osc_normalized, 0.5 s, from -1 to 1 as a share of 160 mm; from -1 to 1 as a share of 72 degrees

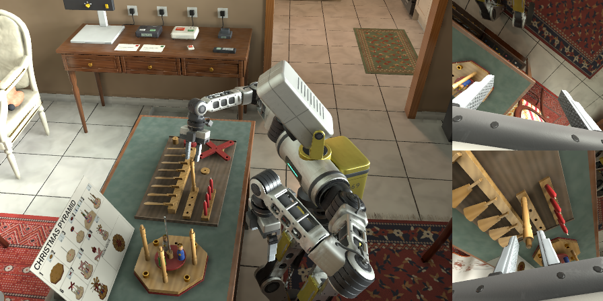R 354 -400 995, 23 25 -94, -74 67 0, 32. L 311 230 1150, 0 0 -100, 0 100 0, 110. Base. Camera 657 1003 2097, -24 -76 -60, -95 32 -2

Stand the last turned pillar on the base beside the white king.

[0.038, 0.042, -0.144, 0.000, 0.000, 0.000, 0.41, 0.000, 0.000, 0.000, 0.000, 0.000, 0.000, -1.00, 0.000, 0.000, 0.000]
